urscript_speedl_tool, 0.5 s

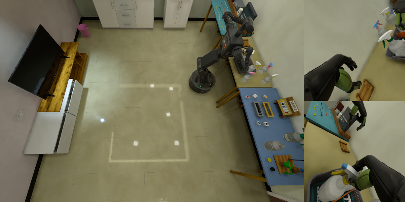R 1513 1503 1459, 27 96 13, 59 -27 76, 16, tips 16 30 125, 24 60 126, 7 61 125, -11 43 56, -22 42 51. L 1568 1420 1729, 40 92 3, -81 34 49, 41, tips 15 -18 124, 24 -75 125, 6 -75 125, -10 -40 66, -21 -39 60. Base. Camera 2482, 2 93 38, 100 -2 0

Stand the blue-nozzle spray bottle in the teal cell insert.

speedl(in_tool([0.003, -0.007, 0.028, 0.00, 0.00, 0.00]), a=5) # right
rq_move(208) # right
set_thumb([-0.004, -0.037, 0.009]) # right
set_index([0.004, 0.022, 0.006]) # right
set_middle([0.000, 0.017, 0.005]) # right
set_ring([0.000, 0.000, 0.000]) # right
set_little([0.000, 0.000, 0.000]) # right
speedl(in_tool([0.000, 0.000, 0.000, 0.00, 0.00, 0.00]), a=5) # left
rq_move(144) # left
set_thumb([0.000, 0.000, 0.000]) # left
set_index([0.000, 0.000, 0.000]) # left
set_middle([0.000, 0.000, 0.000]) # left
set_ring([0.000, 0.000, 0.000]) # left
set_little([0.000, 0.000, 0.000]) # left
set_base([0.000, 0.000, 0.000])
